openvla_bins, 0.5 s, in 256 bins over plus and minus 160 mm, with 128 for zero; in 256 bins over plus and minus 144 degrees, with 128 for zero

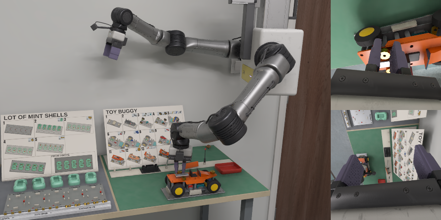R -239 -240 1547, -30 94 13, -37 -24 90, 94. L 63 254 1518, -2 97 25, 99 6 -14, 19. Base. Camera 1496, 2 -97 -25

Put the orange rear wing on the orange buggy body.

128 128 128 128 128 128 255 129 121 127 129 127 128 93 128 128 128
